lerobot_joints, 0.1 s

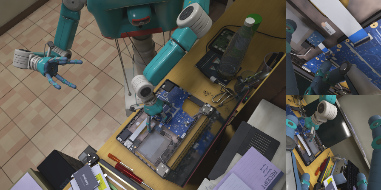R joints 19 32 28 118 104 -80 41, 433 -288 260, 43 90 -7, 88 -41 24, 126, tips 0 -73 123, 72 0 123, 0 72 123, -72 0 123. L joints 106 10 -113 59 -80 69 -67, 570 38 36, 26 26 -93, -66 -66 -37, 0, tips 0 -23 85, 74 0 121, 0 -13 123, -74 0 121. Torso joints 346. Camera 891 16 870, -47 -5 -88, 9 99 -10
{"right_j1.pos": 19.3, "right_j2.pos": 31.6, "right_j3.pos": 28.3, "right_j4.pos": 118.1, "right_j5.pos": 103.7, "right_j6.pos": -80.4, "right_j7.pos": 41.3, "right_grip.pos": 100, "right_thumb_x.pos": 0.0, "right_thumb_y.pos": -72.5, "right_thumb_z.pos": 123.2, "right_index_x.pos": 72.4, "right_index_y.pos": 0.0, "right_index_z.pos": 123.3, "right_middle_x.pos": 0.0, "right_middle_y.pos": 72.4, "right_middle_z.pos": 123.3, "right_ring_x.pos": -72.4, "right_ring_y.pos": 0.0, "right_ring_z.pos": 123.3, "left_j1.pos": 106.0, "left_j2.pos": 10.2, "left_j3.pos": -112.7, "left_j4.pos": 58.6, "left_j5.pos": -79.8, "left_j6.pos": 68.6, "left_j7.pos": -67.1, "left_grip.pos": 0, "left_thumb_x.pos": 0.0, "left_thumb_y.pos": -23.1, "left_thumb_z.pos": 84.8, "left_index_x.pos": 74.0, "left_index_y.pos": 0.0, "left_index_z.pos": 121.4, "left_middle_x.pos": 0.0, "left_middle_y.pos": -13.4, "left_middle_z.pos": 123.2, "left_ring_x.pos": -74.2, "left_ring_y.pos": 0.0, "left_ring_z.pos": 121.5, "t1.pos": 346.2}

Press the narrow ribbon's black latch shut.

{"right_j1.pos": 19.3, "right_j2.pos": 31.6, "right_j3.pos": 28.3, "right_j4.pos": 118.1, "right_j5.pos": 103.7, "right_j6.pos": -80.4, "right_j7.pos": 41.3, "right_grip.pos": 100, "right_thumb_x.pos": 0.0, "right_thumb_y.pos": -72.5, "right_thumb_z.pos": 123.2, "right_index_x.pos": 72.3, "right_index_y.pos": 0.0, "right_index_z.pos": 123.3, "right_middle_x.pos": 0.0, "right_middle_y.pos": 72.3, "right_middle_z.pos": 123.3, "right_ring_x.pos": -72.3, "right_ring_y.pos": 0.0, "right_ring_z.pos": 123.3, "left_j1.pos": 105.5, "left_j2.pos": 9.8, "left_j3.pos": -112.9, "left_j4.pos": 58.3, "left_j5.pos": -80.1, "left_j6.pos": 68.2, "left_j7.pos": -66.9, "left_grip.pos": 0, "left_thumb_x.pos": 0.0, "left_thumb_y.pos": -23.1, "left_thumb_z.pos": 84.0, "left_index_x.pos": 88.0, "left_index_y.pos": 0.0, "left_index_z.pos": 113.4, "left_middle_x.pos": 0.0, "left_middle_y.pos": -13.7, "left_middle_z.pos": 123.0, "left_ring_x.pos": -88.2, "left_ring_y.pos": 0.0, "left_ring_z.pos": 113.5, "t1.pos": 346.1}
